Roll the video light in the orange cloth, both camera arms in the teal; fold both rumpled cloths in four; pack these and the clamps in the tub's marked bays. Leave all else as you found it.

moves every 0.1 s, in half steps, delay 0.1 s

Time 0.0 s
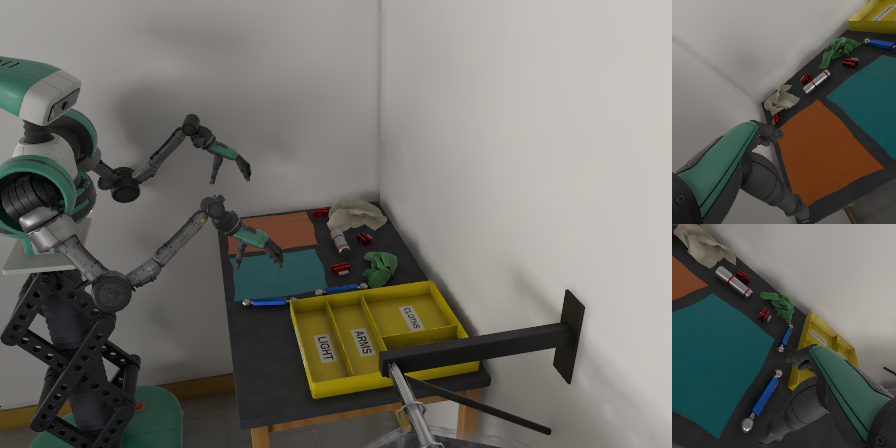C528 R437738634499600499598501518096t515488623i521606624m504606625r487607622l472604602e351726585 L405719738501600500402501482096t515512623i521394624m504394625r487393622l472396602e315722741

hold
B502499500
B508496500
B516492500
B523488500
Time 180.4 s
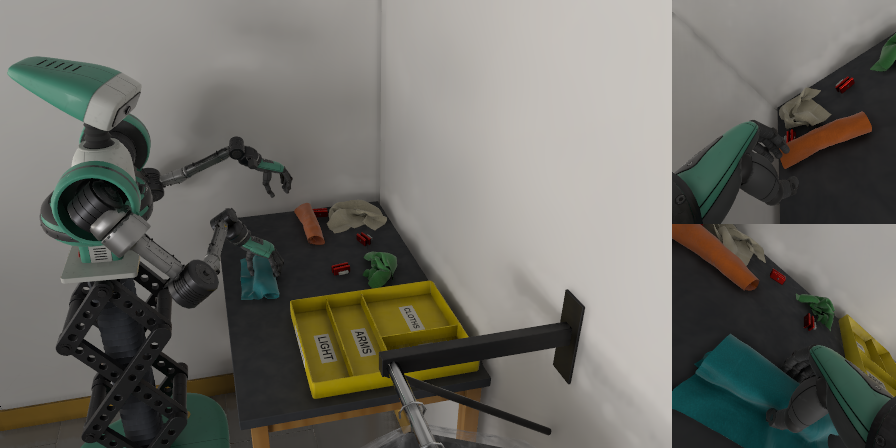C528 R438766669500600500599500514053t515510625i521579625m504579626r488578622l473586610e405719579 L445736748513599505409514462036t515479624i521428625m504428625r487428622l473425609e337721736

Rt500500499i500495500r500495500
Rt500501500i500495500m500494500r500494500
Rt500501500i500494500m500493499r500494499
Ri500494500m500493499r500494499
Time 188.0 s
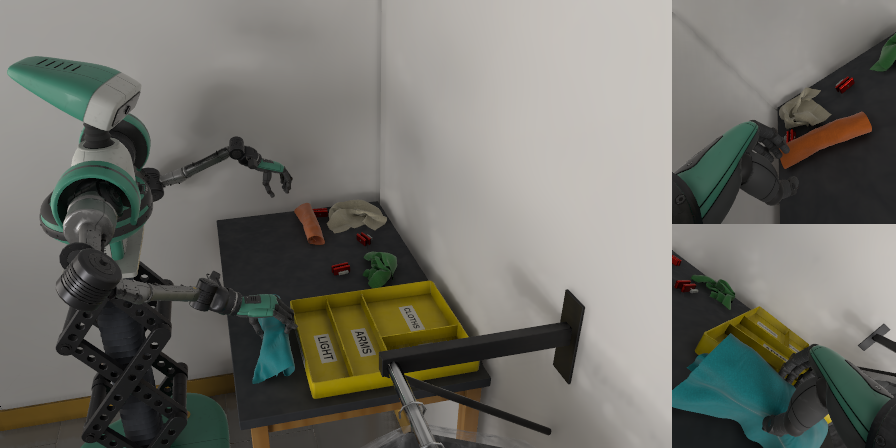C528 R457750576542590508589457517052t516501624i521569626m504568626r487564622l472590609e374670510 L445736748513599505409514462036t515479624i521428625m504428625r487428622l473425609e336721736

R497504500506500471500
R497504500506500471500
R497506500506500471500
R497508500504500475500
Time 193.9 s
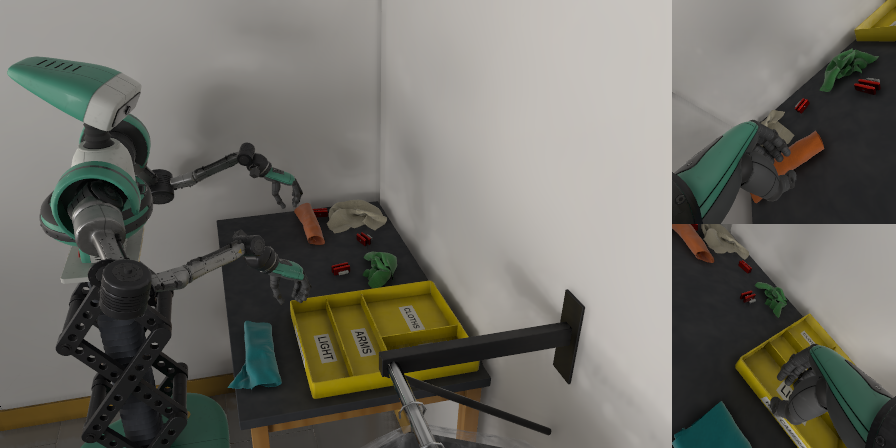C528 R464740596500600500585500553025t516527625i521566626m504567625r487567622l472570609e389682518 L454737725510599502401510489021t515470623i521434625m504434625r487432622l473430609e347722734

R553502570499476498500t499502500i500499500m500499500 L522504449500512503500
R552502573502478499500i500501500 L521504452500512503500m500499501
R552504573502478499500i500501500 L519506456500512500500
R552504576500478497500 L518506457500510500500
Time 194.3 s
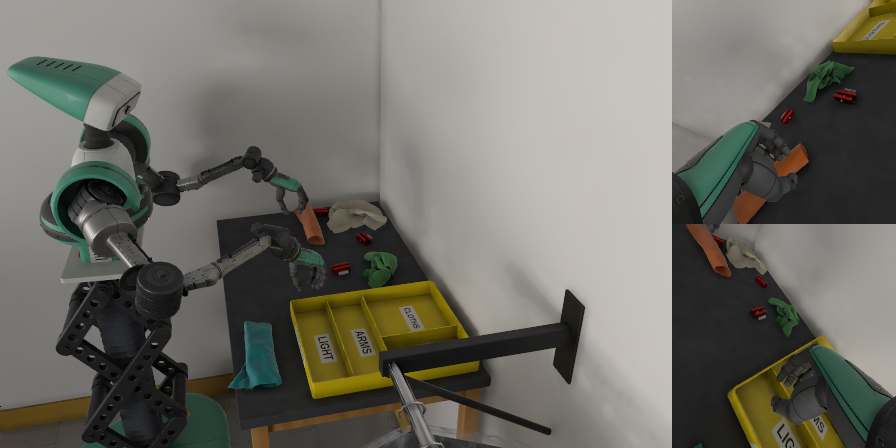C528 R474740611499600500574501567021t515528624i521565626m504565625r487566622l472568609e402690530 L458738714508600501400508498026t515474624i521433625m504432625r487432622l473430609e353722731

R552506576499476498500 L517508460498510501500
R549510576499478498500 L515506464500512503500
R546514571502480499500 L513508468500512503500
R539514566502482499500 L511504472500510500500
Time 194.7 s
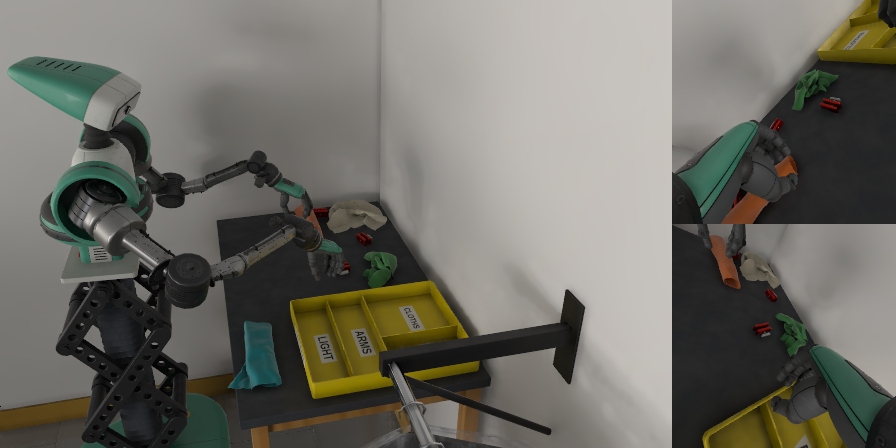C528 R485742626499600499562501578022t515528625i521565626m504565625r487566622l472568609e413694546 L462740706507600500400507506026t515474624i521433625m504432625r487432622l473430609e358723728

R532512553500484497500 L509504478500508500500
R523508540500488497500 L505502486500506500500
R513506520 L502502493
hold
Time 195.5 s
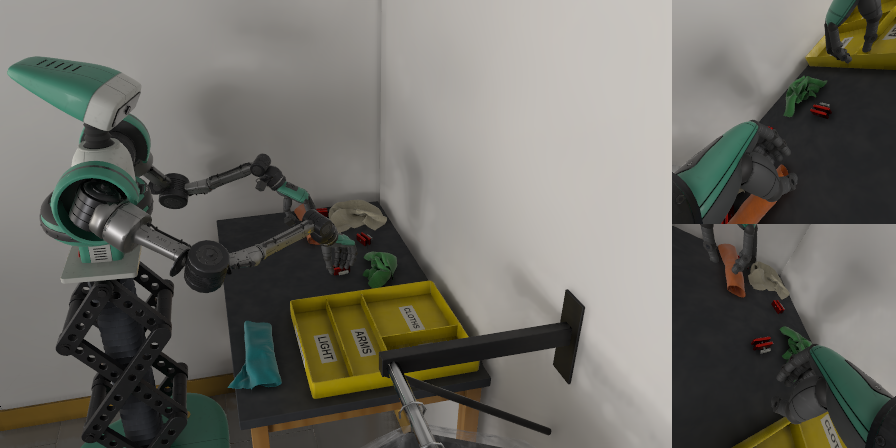C528 R492745639500600500552500585022t515528625i521565626m504565625r487566622l472568609e419695561 L464741701507600500401507513026t515474624i521433625m504432625r487432622l473430609e360723726

B504500500
B512500500
B521500500
B529500500
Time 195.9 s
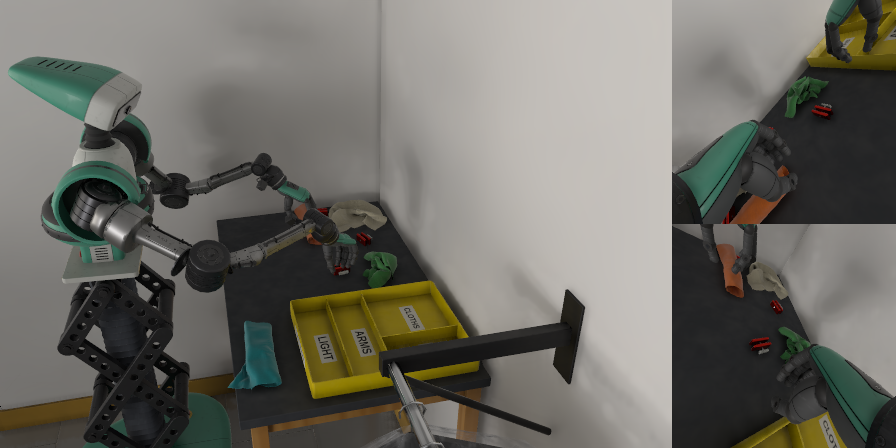C528 R494744639501600500552500585022t515528625i521565626m504565625r487566622l472568609e421695561 L466740701507600500401507513026t515474624i521433625m504432625r487432622l473430609e362723727

B534500500
B536500500
B536500500
B533500500
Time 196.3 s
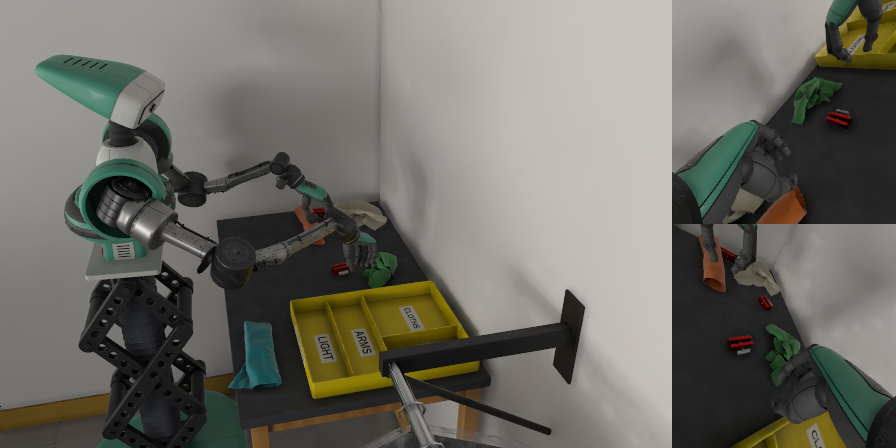C528 R509745642500600500552500585022t515528625i521565626m504565625r487566622l472568609e433695564 L481741704507600500401507512026t515474624i521433625m504432625r487432622l473430609e375723729

B528500500
B521500500
B513500500
hold
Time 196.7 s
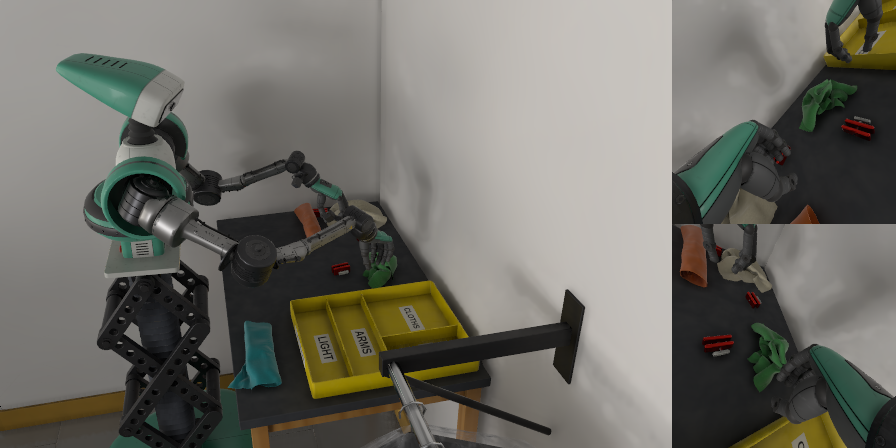C528 R519745644500600500552500585022t515528625i521565626m504565625r487566622l472568609e445695566 L490741706507600500401507513026t515474624i521433625m504432625r487432622l473430609e386723731

hold
hold
hold
hold
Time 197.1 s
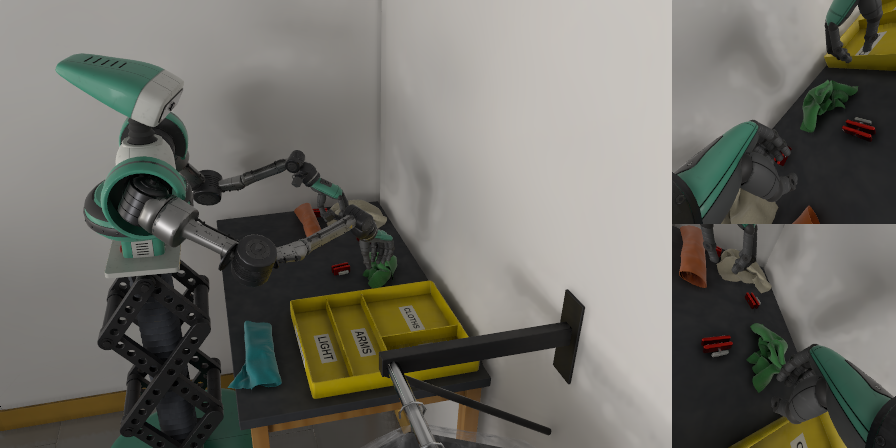C528 R519744644500600500552500585022t515528625i521565626m504565625r487566622l472568609e446695566 L491741706507600500401507513026t515474624i521433625m504432625r487432622l473430609e388723732

L503502500
hold
hold
hold
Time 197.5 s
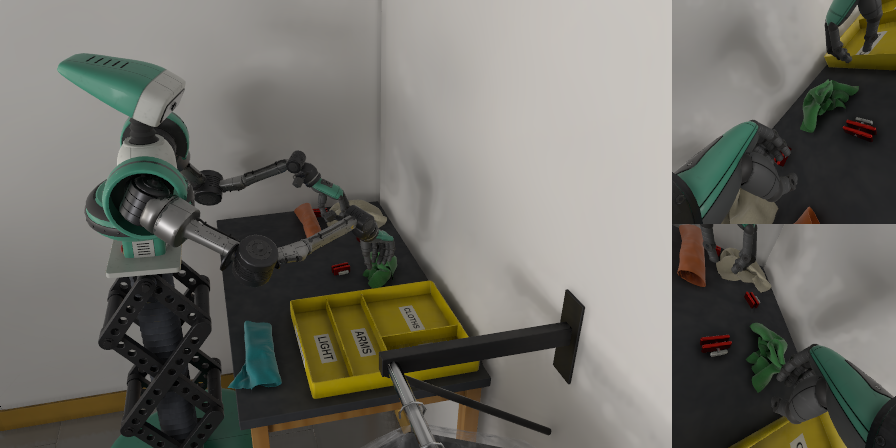C528 R520745644500600500552500585022t515528625i521565626m504565625r487566622l472568609e446695566 L491741706507600500401507512026t515474624i521433625m504432625r487432622l473430609e388723732

R501508504500498500500
R504520509500494500500
R505532514500490500500
R506538515502488499500
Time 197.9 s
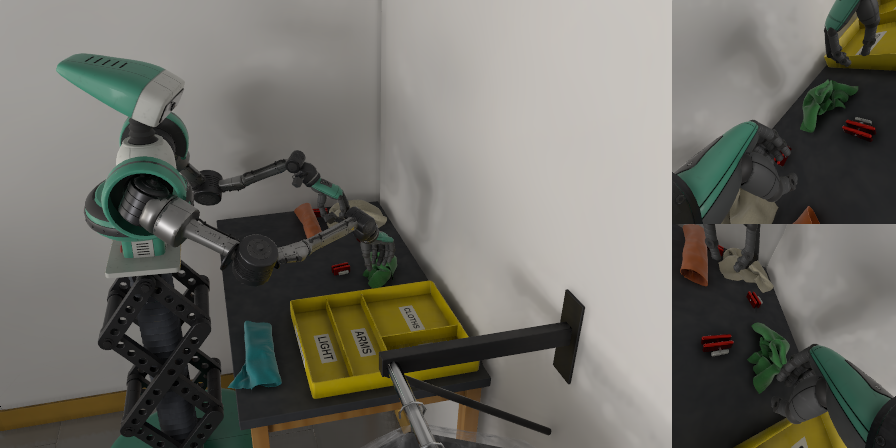C528 R520747645500600500550500587022t515528625i521565626m504565625r487566622l472568609e446696568 L491741706507600500401507512026t515474624i521433625m504432625r487432622l473430609e387723731

R505542516502488499500
R505542516502488499500
R506540518502488499500
R508538517500488497500
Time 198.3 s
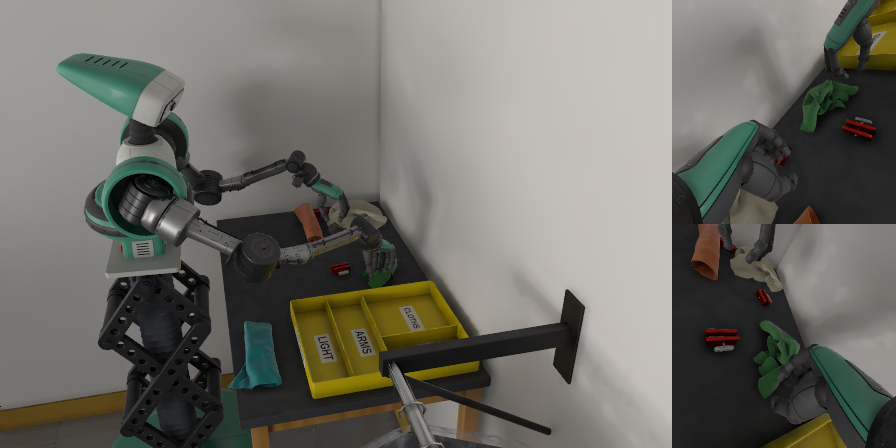C528 R521756648500600501542499591022t515528625i521565626m504565625r487566622l472568609e446698574 L491741706507600500401507512026t515474624i521433625m504432625r487432622l473430609e387723732

R505532514500490497500
R504522509500494500500
R501512504500496500500
hold
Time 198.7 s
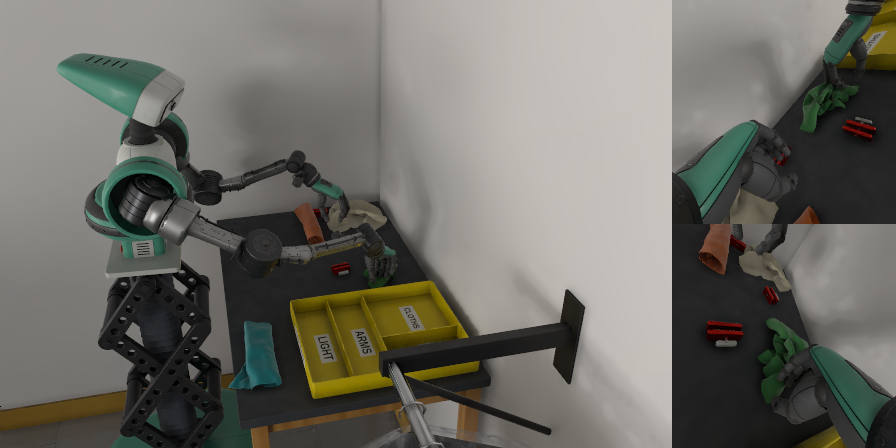C528 R522762651500600502536498593022t515528625i521565626m504565625r487566622l472568609e447700581 L491741706507600500401507512026t515474624i521433625m504432625r487432622l473430609e387723732

hold
hold
hold
R501508502
R502516503500502500500
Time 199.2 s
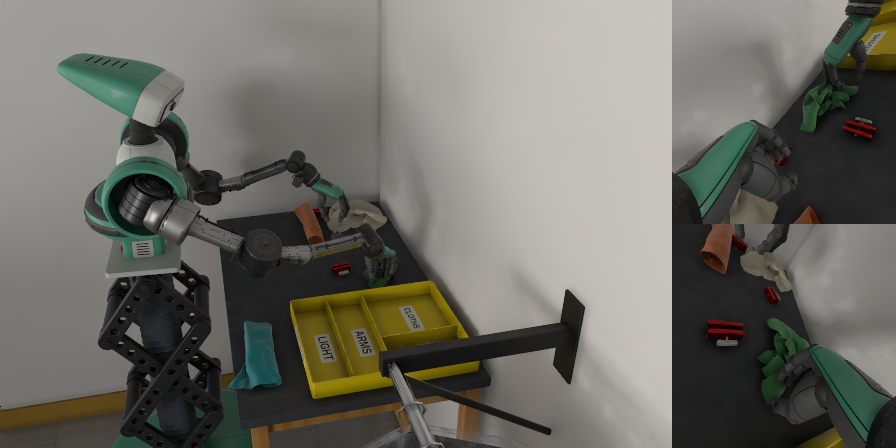C528 R522762651501600501536498593022t515528625i521565626m504565625r487566622l472568609e447700582 L491741706507600500401507512026t515474624i521433625m504432625r487432622l473430609e387723731

R501522504
R500520503
R500514503
R500506500
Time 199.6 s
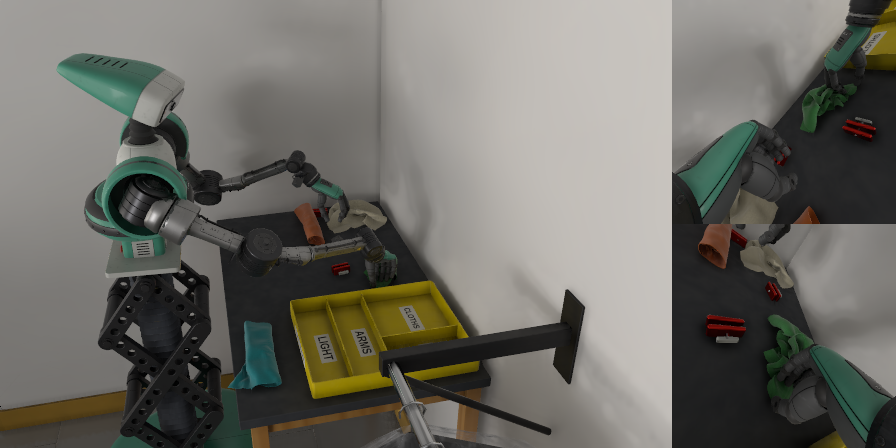C528 R522766652501600502536498593022t515528625i521565626m504565625r487566622l472568609e446701585 L491741706507600500401507512026t515474624i521433625m504432625r487432622l473430609e387723731

Rm500501500
hold
Ri500501500
hold
R500502500
R500504500
R500506500
hold
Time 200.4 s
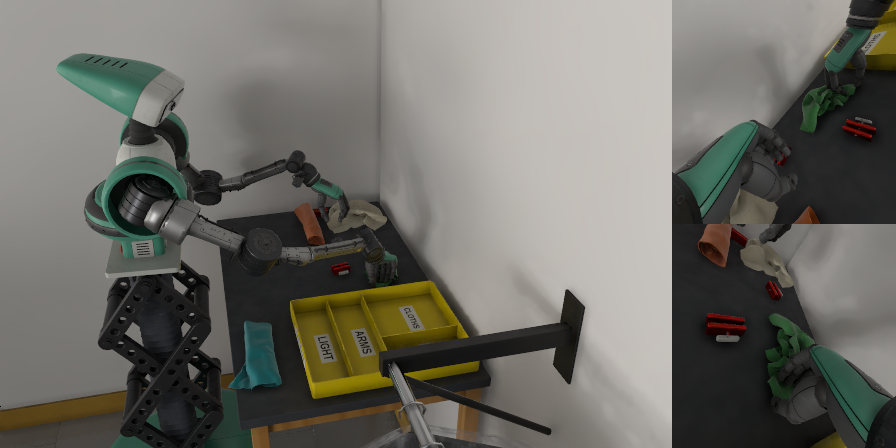C528 R522767652501600502537498593022t515528625i521565625m504565625r487566622l472568609e446701585 L491741706507600500401507512026t515474624i521433625m504432625r487432622l473430609e387723731

hold
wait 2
Rt500506500i500496500m500495500r500495500l500495500
hold
Rt500506500i500495500m500495500r500495500l500495500
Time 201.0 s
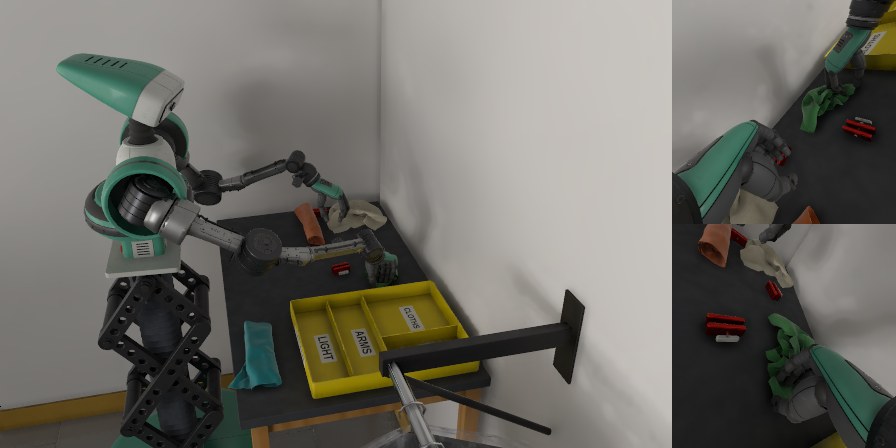C528 R522767652501600502537498593020t515529625i521565625m504564625r487565622l472567609e446701585 L491741706507600500401507512026t515474624i521433625m504432625r487432622l473430609e387723731

R499506498t500505500i500495500m500495500r500495500l500495500
Rt500505500i500495500m500495500r500495500l500495500
R499506498t500505500i500495500m500495500r500494500l500494500
Rt500506500i500495500m500495500r500494500l500494500
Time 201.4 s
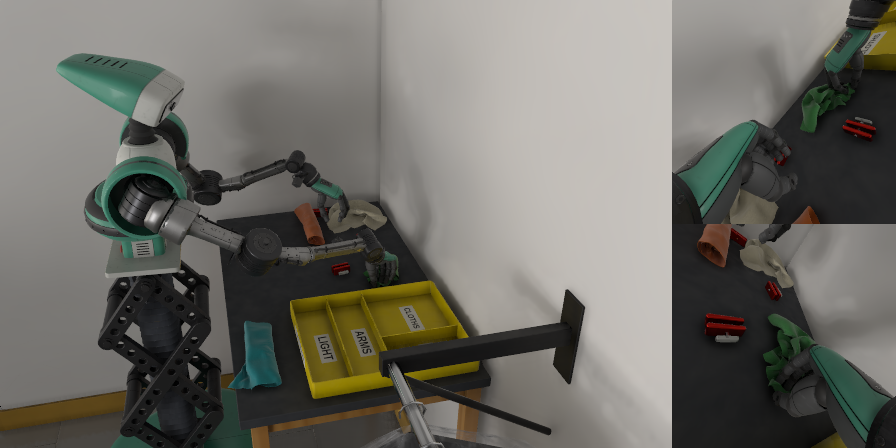C528 R523767652501600502537498593006t515536625i521558626m504557625r487557622l472559609e446701585 L491741706507600500401507512026t515474624i521433625m504432625r487432622l473430609e387723732

Rt500507500i500494500m500495500r500494500l500494500
Rt500509499i500493500m500494500r500494500l501494500
Rt500506499i500498499m500493499r500495500l501495500
R499506498t500507498i500496499m500497499
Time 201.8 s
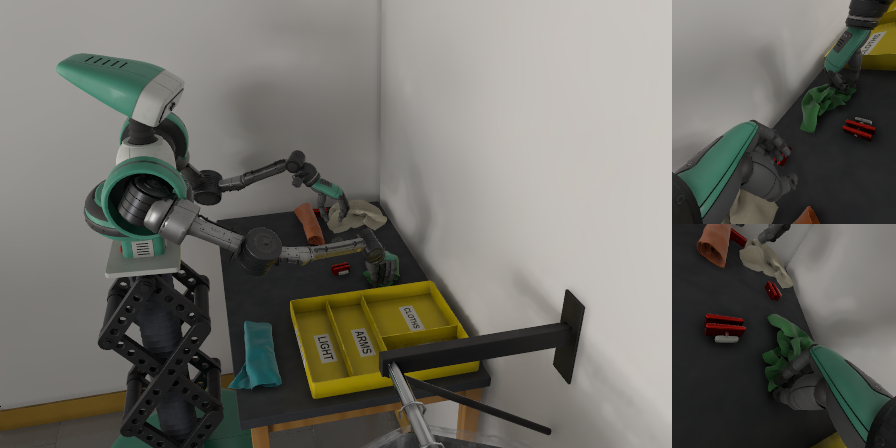C528 R523767652501600502537498593001t515538626i521555627m504553627r487549622l472551610e446701585 L491741706507600500401507513026t515474624i521433625m504432625r487432622l473430609e387723732

Rt501514495i499492497m501496497
Rt501521493i499488496m501495496
Rt502524491i499487495m501493496
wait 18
R498496497
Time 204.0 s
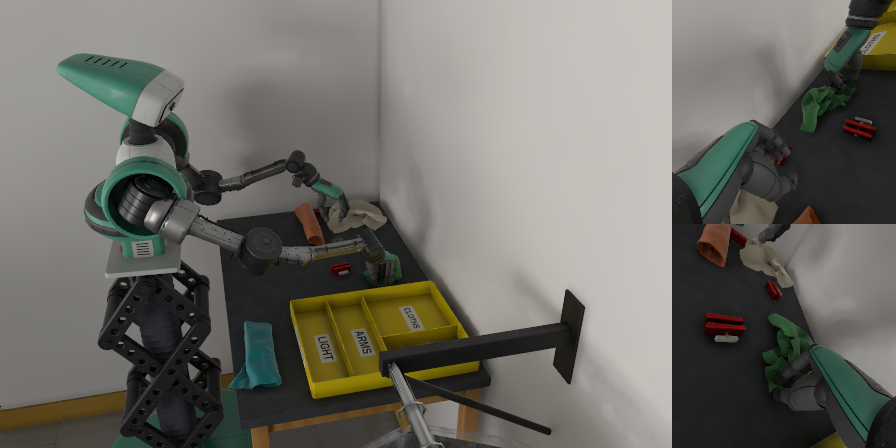C528 R523767652501600502537498593000t515539626i521554626m504554626r487547622l473549610e446701586 L491741706507600500401507512026t515474624i521433625m504432625r487432622l473430609e387723732

R496486495
R495476494
R496468491
R494466489503500500500
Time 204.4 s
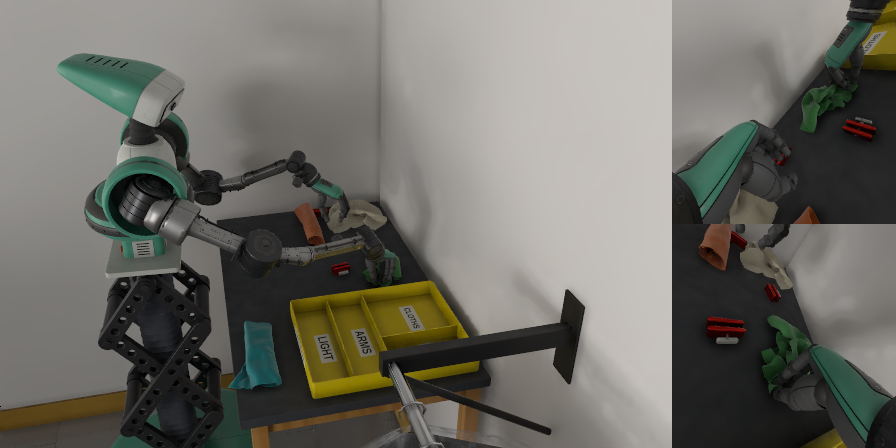C528 R522764651501600501537498593000t515540626i522554626m504554626r487547622l473549610e446701583 L491741706507600500401507512026t515474624i521433625m504432625r487432622l473430609e387723732

R495466486
R492470483504502499500
R493470480
R492472476504502499500
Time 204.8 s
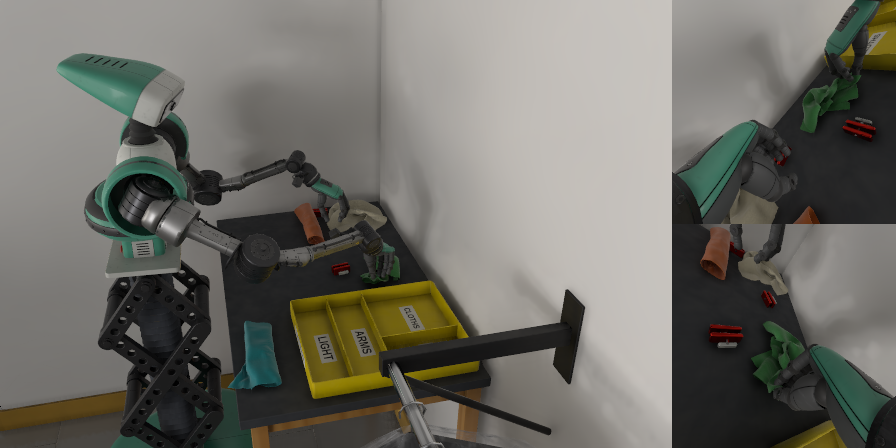C528 R521758648501600503537497593000t515540626i522554626m504554626r487547622l473549609e446700576 L491741706507600500401507512026t515474624i521433625m504432625r487432622l473430609e387723732

R494472475504502499500
R493474470503504500500
R492476469503504500500
R492478469
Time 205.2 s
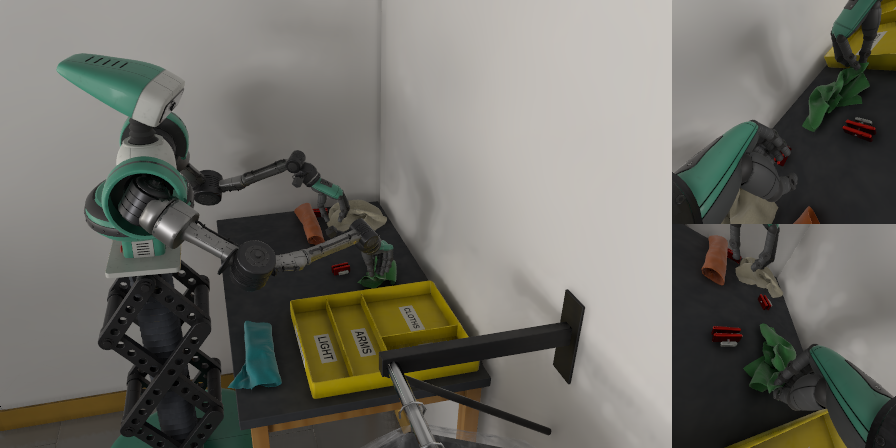C528 R520752643502600506539494592000t515540626i522554626m504554626r487547622l473549609e444700568 L491741706507600500401507513026t515474624i521433625m504432625r487432622l473430609e387723732

R493482470503502498500
R494486475
R494492479
R496496488501500502500
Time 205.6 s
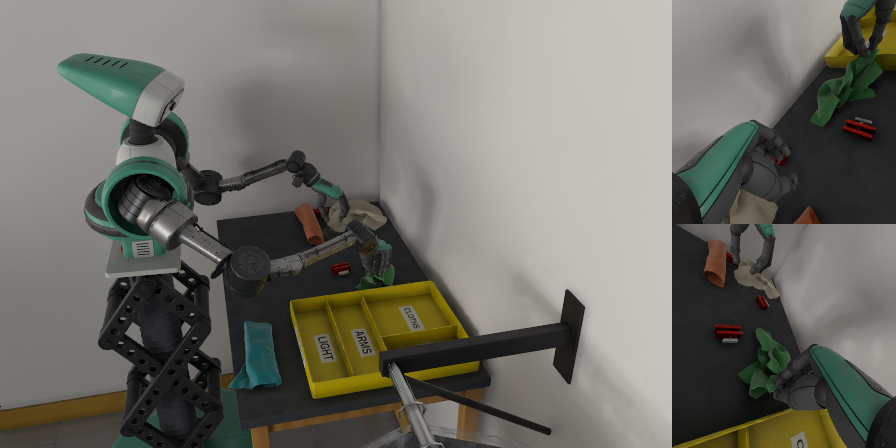C528 R518748637504600507540492591000t515540626i522554626m504554626r487547622l473549609e442700561 L491741706507600500401507513026t515474624i521433625m504432625r487432622l473430609e387723732

hold
hold
hold
hold
R502484506505502496500 L494496502499502496500t500506500i500494500m500494500r500494500l500494500
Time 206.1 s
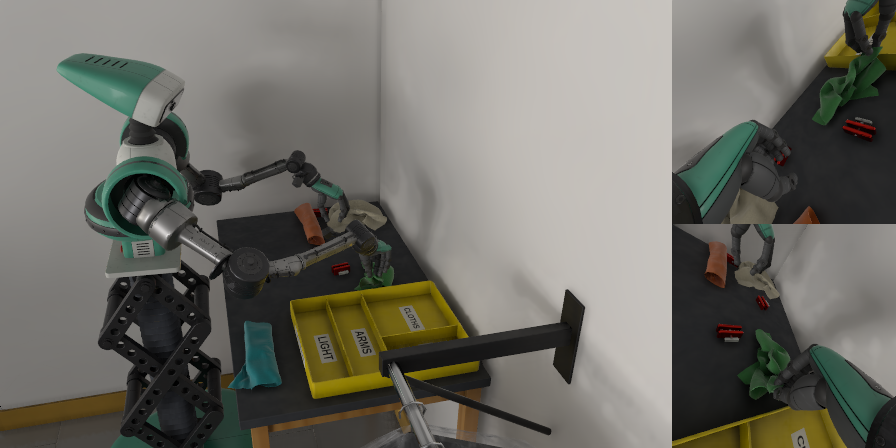C528 R518748636503600508540492591000t515540626i522554626m504554626r487547622l473549609e441700560 L491741706507600500401507512026t515474624i521433625m504432625r487432622l473430609e387723732

R504470515509502496500 L491494504498506491500t500509500i500491500m500491500r500490500l500491500
R504454522515504494500 L485490506496510485500t500508500
R504446525518506491500e498494487 L480488507497512482500
R502442523520506490500 L476486508496512481500
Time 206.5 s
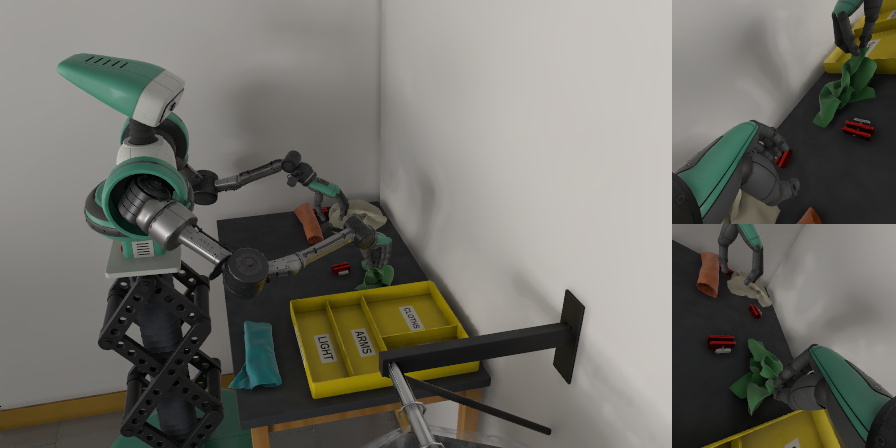C528 R519742639507599515542483589000t516540626i522554626m504554626r487547622l473549609e441700559 L489740707514599497402514517043t515482624i521424625m504424625r487423622l473421609e384723733

R500440523522506489500 L475486506496512481500
R496440521522504489500 L474488505496514481500
R494440519522504489500 L474488505493516480500
R493440518522504489500 L471488504492518479500
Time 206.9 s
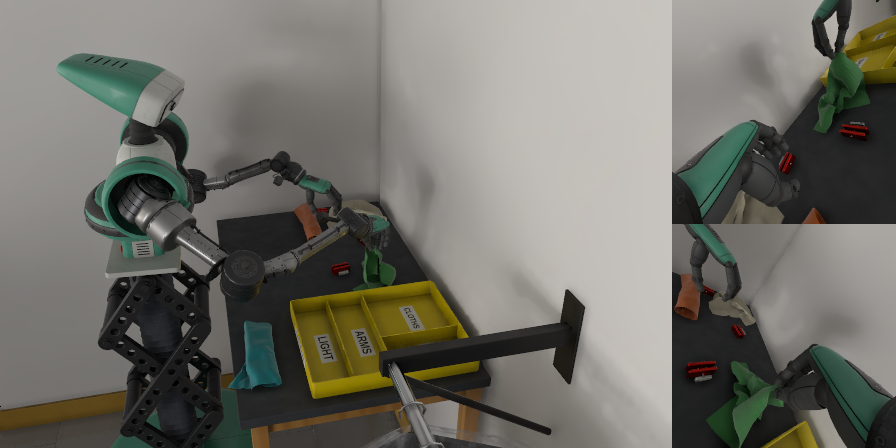C528 R519729644515595529543467584000t516541625i521554626m504553626r487547622l473549609e440699556 L485737708527596493407528525044t515483624i521424625m504423625r487422622l473421609e373723737

R492438516523504488500 L469486506492520479500
R491436514523504488500 L466486505492520479500
R491438514523504488500 L467486502492520479500
R491438512522506489500 L466488501490520480500
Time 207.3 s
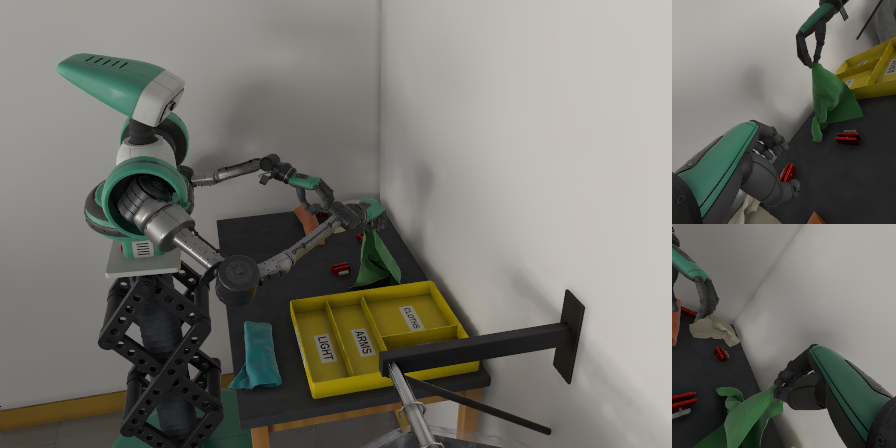C528 R518716648525587543542451576000t516541625i522554626m504553626r487547622l473549610e437700552 L479734708539590482417543535044t515483624i521424625m504423625r487422622l473421609e362721741

R490440510522506489500 L467488500490520480500
R490440510522504489500e492500486 L470488500490518480500
R489440508522504489500 L470490497490518480500
R484438505522504489500 L472490493488518481500
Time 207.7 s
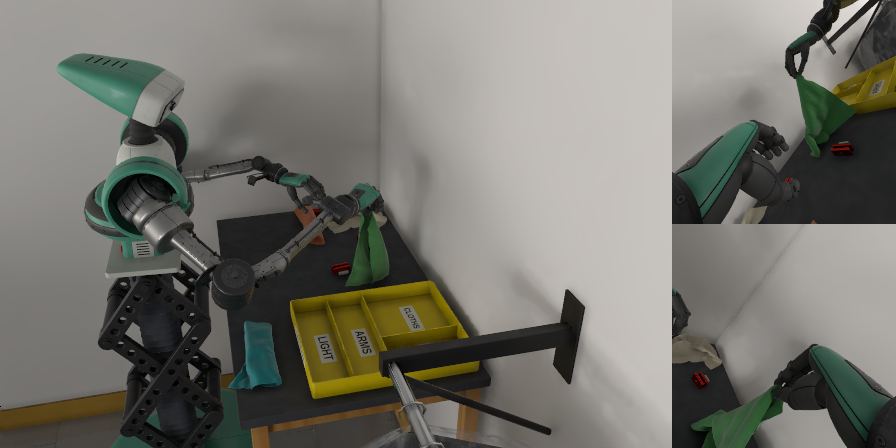C528 R516704651533578554540437566000t516541625i522554626m504553626r487547622l473549609e435701550 L472731708549582471429557542044t515483624i521424625m504423625r487422622l473421609e352718744

R476434501520504487500 L474488489487518482500
R469434498520502487500 L476488485485518484500
R463438498520502487500 L475490484485518484500
R460444497520504487500 L477490482487516482500
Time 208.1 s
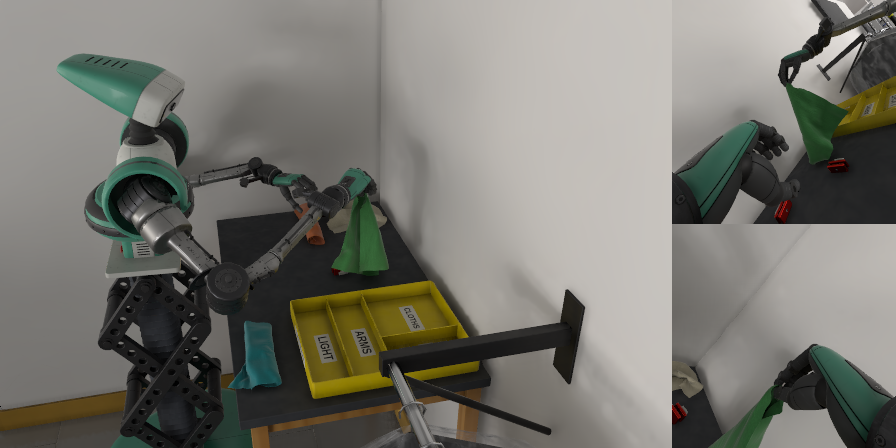C528 R512690651541566563535425555000t516541625i522554626m504553626r487547622l473549609e432701546 L467729705554573457442569544044t515483624i521424625m504423625r487422622l473421609e347721739

R458454497519504488500 L478490481487516482500
R455466496517502490500 L480492480488514484500
R454476495514500492500 L482494479488512487500
R451482494511500494500 L483494478490510490500
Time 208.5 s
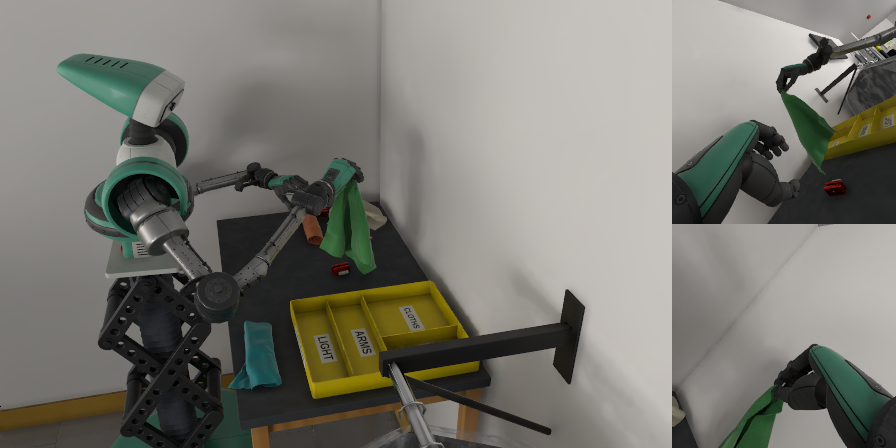C528 R503681651547554570530416545000t516541625i522554626m504553626r487547622l473549609e427705544 L463726701557562446455579542044t515483624i521424625m504423625r487422622l473421609e346726732

R445486494508500494500 L485494476491508492500
R440490493508500494500 L485494474491508492500
R436490491508500494500 L486496471491506492500
R436492491508500497500 L488496471491506492500
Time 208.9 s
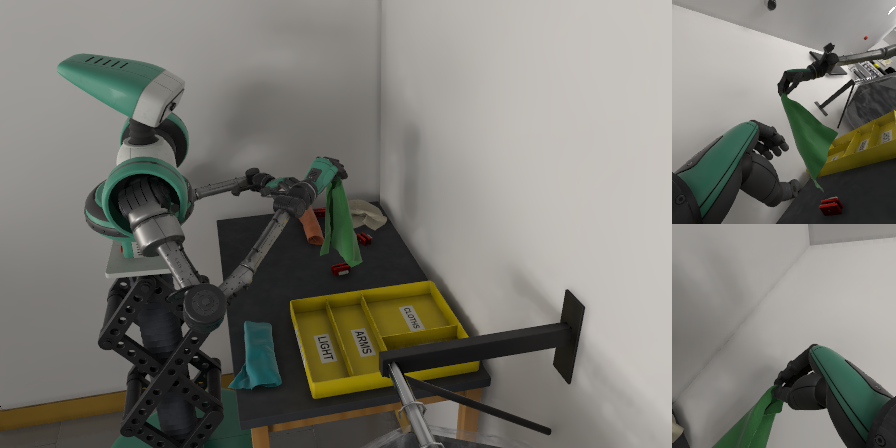C528 R494679650550548572527412540000t516541625i522554626m504553626r487547622l473549609e419711542 L461725697558555439462584540044t515483624i521424625m504423625r487422622l473421609e345729726

R438494491508500497500 L490496473491506492500
R450498493505498496500 L492496479492506493500
R461500494503498498500 L495500484495504496500
R478500497 L498500491
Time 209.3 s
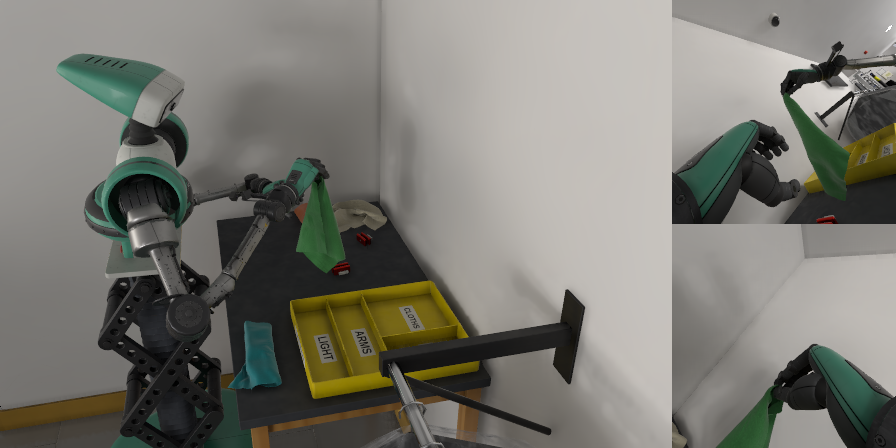C528 R481677648551543575524410536000t516541625i522554626m504553626r487547622l473549609e409717541 L458724691558547434469588536044t515483624i521424625m504423625r487422622l473421609e344731721

hold
hold
L500500500
hold
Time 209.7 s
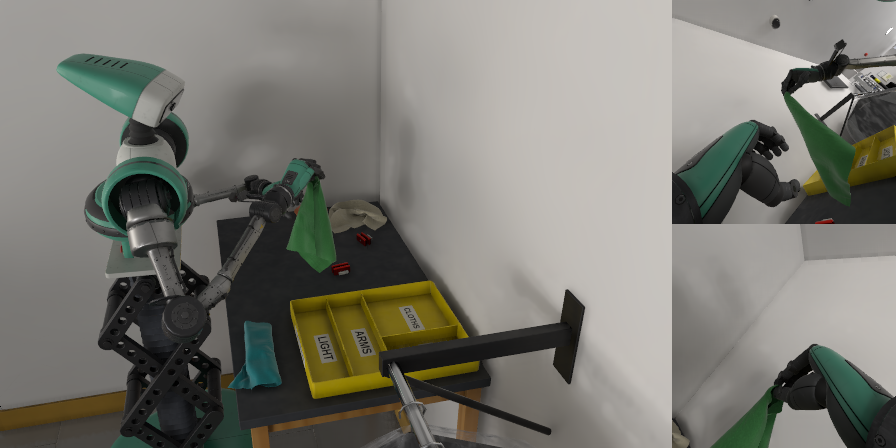C528 R479677647551543575524410535000t516541625i522554626m504553626r487547622l473549609e407717540 L458724690558547433469588535044t515483624i521424625m504423625r487422622l473421609e344731721

hold
hold
hold
hold
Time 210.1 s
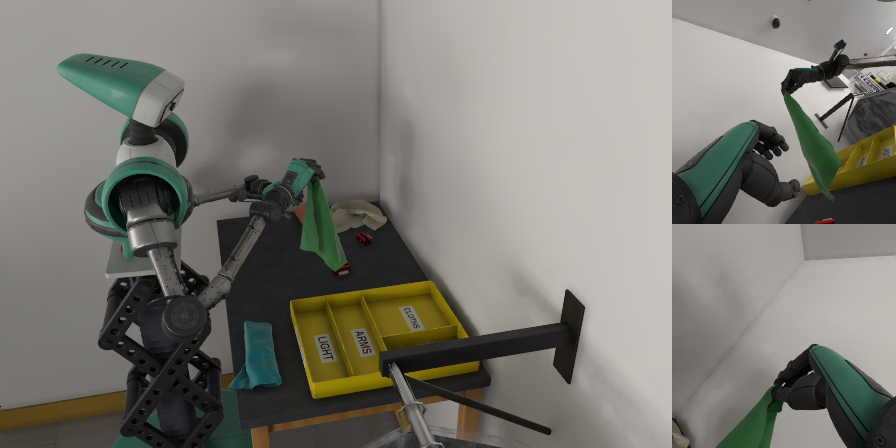C528 R479677647551543575524410535000t516541625i522554626m504553626r487547622l473549609e407717540 L458724690558547433469588535044t515483624i521424625m504423625r487422622l473421609e344731721

hold
hold
hold
hold
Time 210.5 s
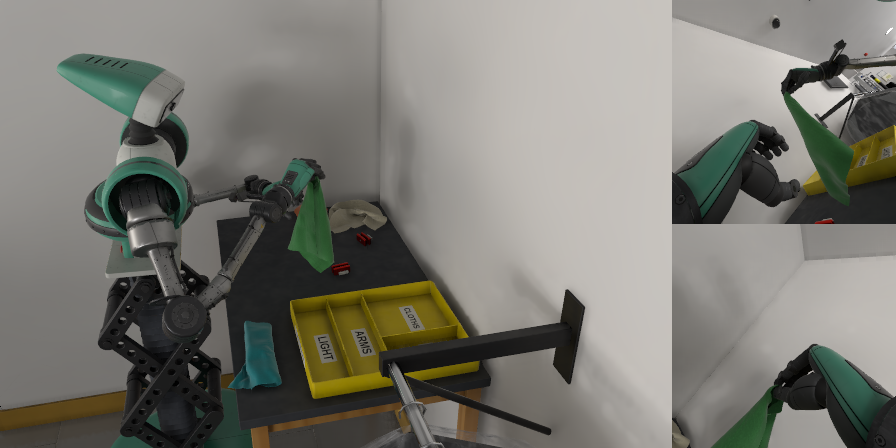C528 R479677647551543575524410535000t516541625i522554626m504553626r487547622l473549609e407717540 L458724690558547433469588535044t515483624i521424625m504423625r487422622l473421609e344731721

hold
hold
hold
hold
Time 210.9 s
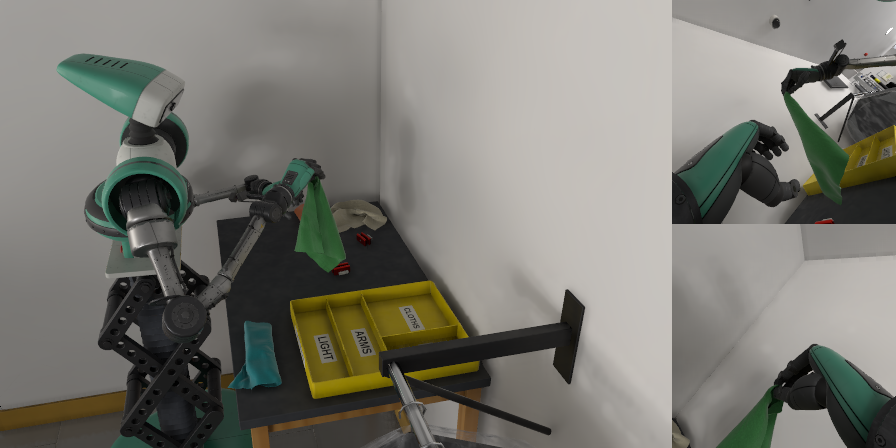C528 R479677647551543575524410535000t516541625i522554626m504553626r487547622l473549609e407717540 L458724690558547433469588535044t515483624i521424625m504423625r487422622l473421609e344731721

hold
hold
hold
hold
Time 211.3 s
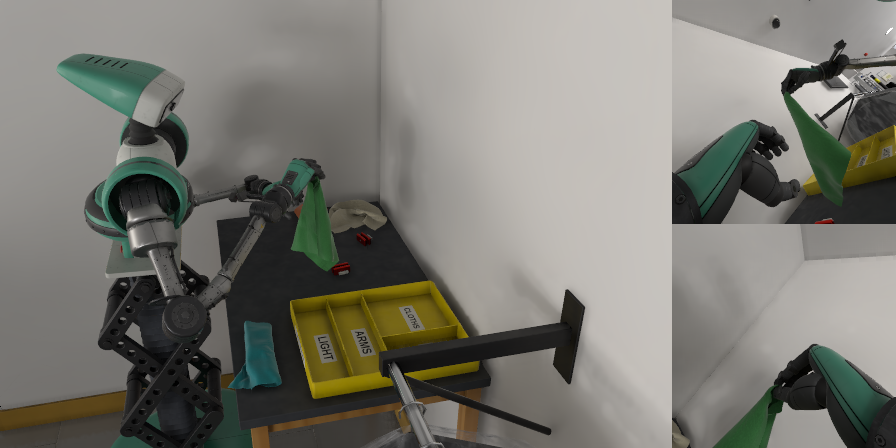C528 R479677647551543575524410535000t516541625i522554626m504553626r487547622l473549609e407717540 L458724690558547433469588535044t515483624i521424625m504423625r487422622l473421609e344731721

hold
hold
hold
hold
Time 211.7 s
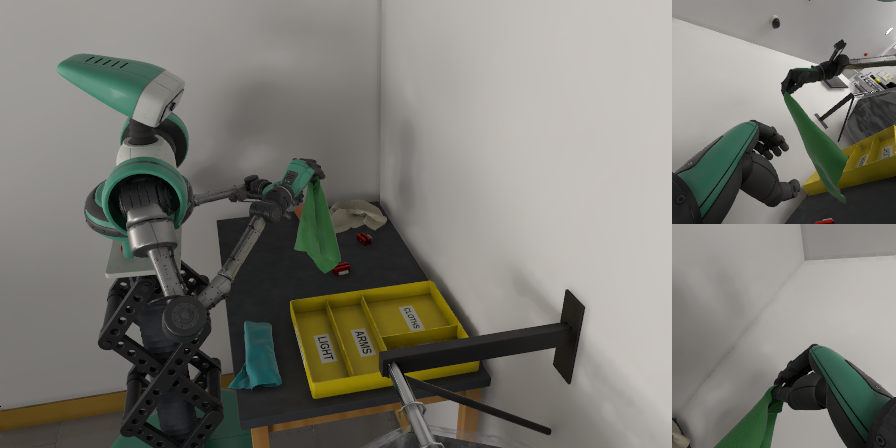C528 R479677647551543575524410535000t516541625i522554626m504553626r487547622l473549609e407717540 L458724690558547433469588535044t515483624i521424625m504423625r487422622l473421609e344731721

hold
hold
hold
hold
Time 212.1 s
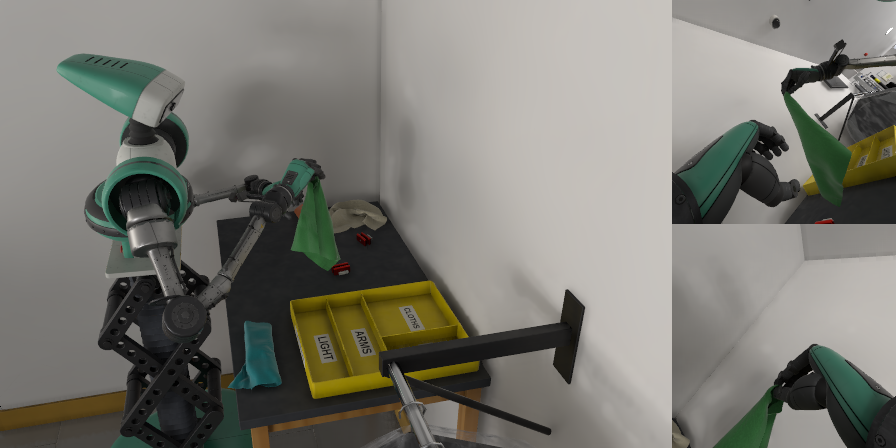C528 R479677647551543575524410535000t516541625i522554626m504553626r487547622l473549609e407717540 L458724690558547433469588535044t515483624i521424625m504423625r487422622l473421609e344731721

hold
hold
hold
hold
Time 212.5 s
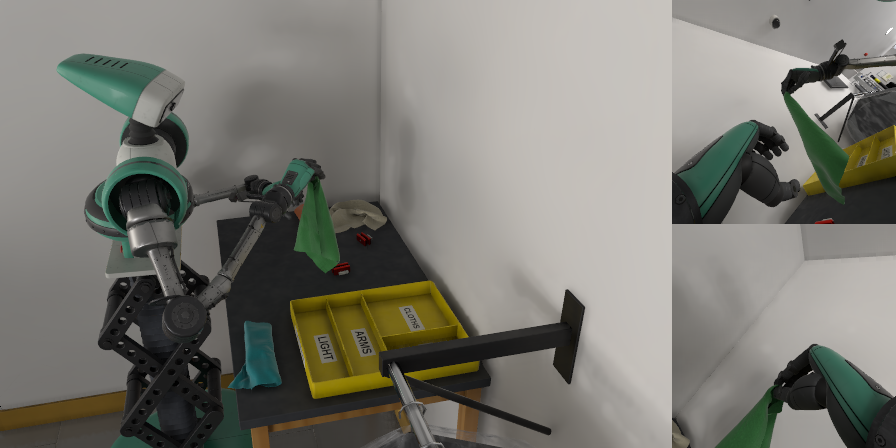C528 R479677647551543575524410535000t516541625i522554626m504553626r487547622l473549609e407717540 L458724690558547433469588535044t515483624i521424625m504423625r487422622l473421609e344731721

hold
hold
hold
hold
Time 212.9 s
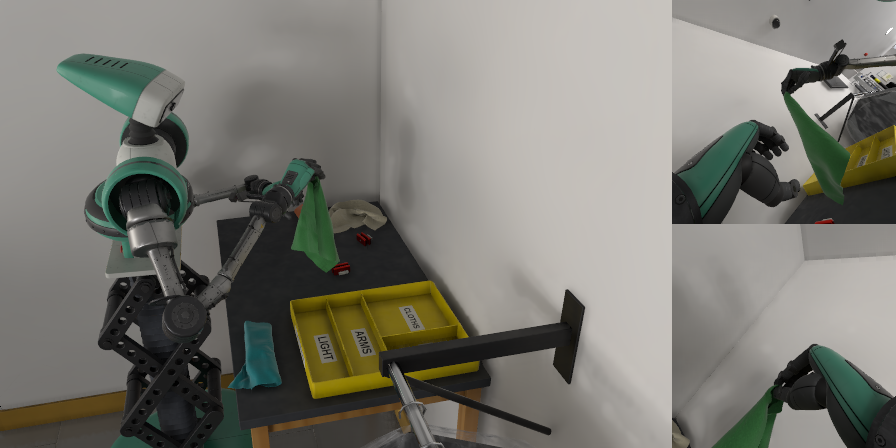C528 R479677647551543575524410535000t516541625i522554626m504553626r487547622l473549609e407717540 L458724690558547433469588535044t515483624i521424625m504423625r487422622l473421609e344731721

hold
hold
hold
hold
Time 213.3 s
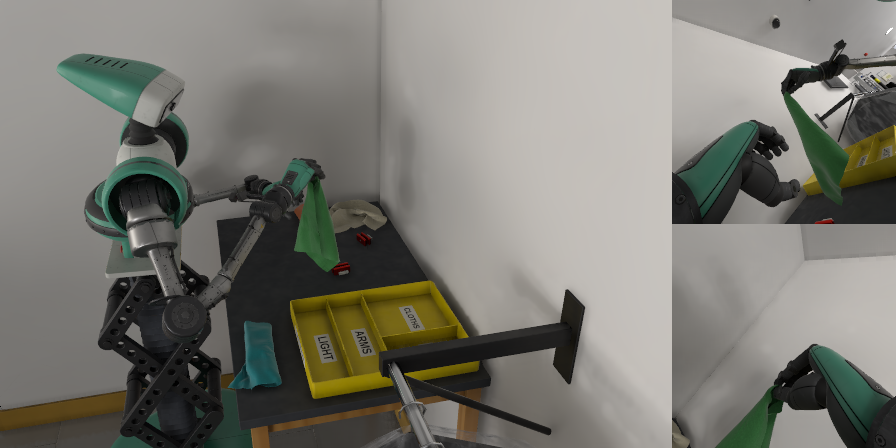C528 R479677647551543575524410535000t516541625i522554626m504553626r487547622l473549609e407717540 L458724690558547433469588535044t515483624i521424625m504423625r487422622l473421609e344731721

hold
hold
hold
hold
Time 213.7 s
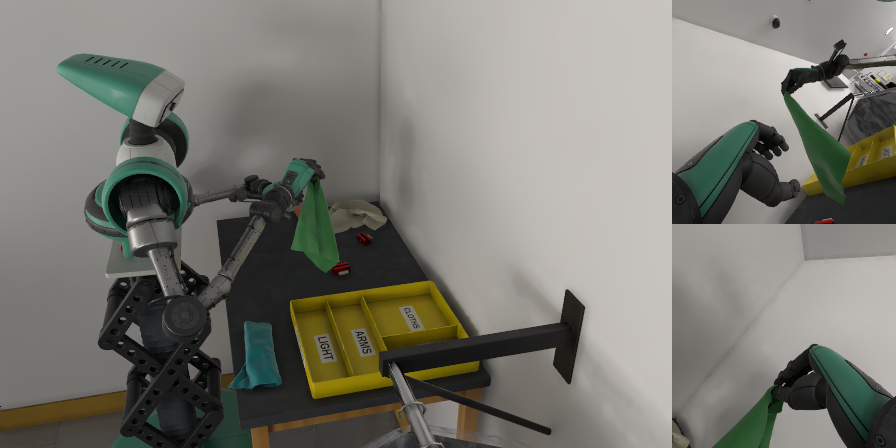C528 R479677647551543575524410535000t516541625i522554626m504553626r487547622l473549609e407717540 L458724690558547433469588535044t515483624i521424625m504423625r487422622l473421609e344731721

hold
hold
hold
hold
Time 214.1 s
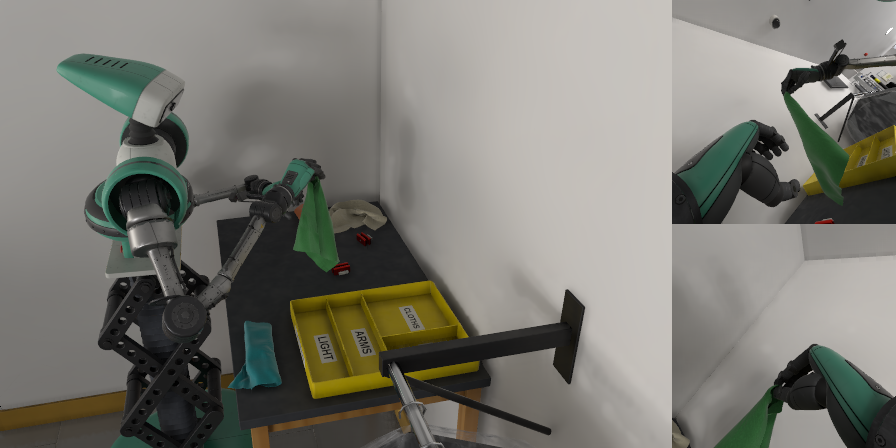C528 R479677647551543575524410535000t516541625i522554626m504553626r487547622l473549609e407717540 L458724690558547433469588535044t515483624i521424625m504423625r487422622l473421609e344731721

hold
hold
hold
hold
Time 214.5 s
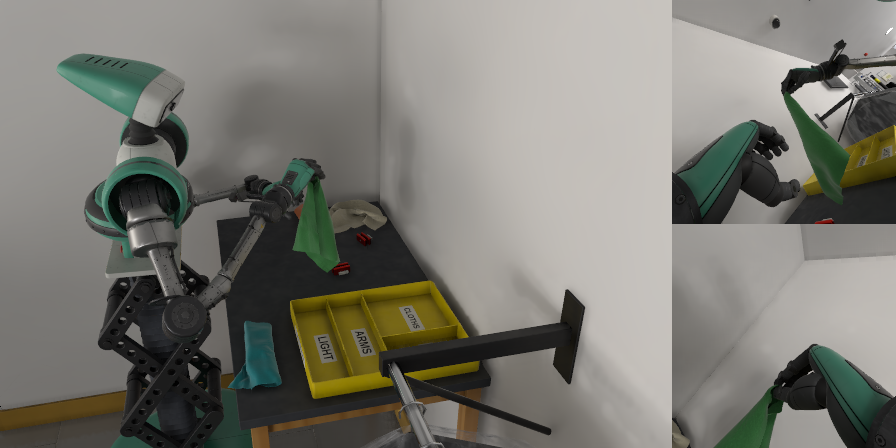C528 R479677647551543575524410535000t516541625i522554626m504553626r487547622l473549609e407717540 L458724690558547433469588535044t515483624i521424625m504423625r487422622l473421609e344731721

hold
hold
hold
hold
hold
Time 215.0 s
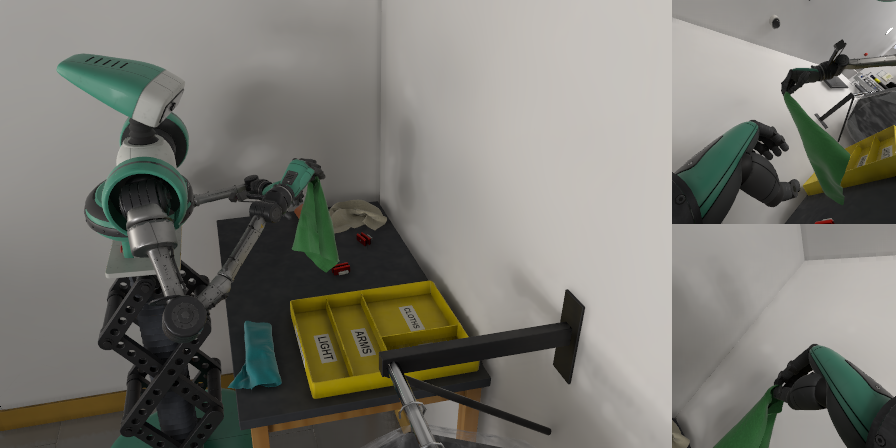C528 R479677647551543575524410535000t516541625i522554626m504553626r487547622l473549609e407717540 L458724690558547433469588535044t515483624i521424625m504423625r487422622l473421609e344731721

hold
hold
B495500500
B482500500
B465500500
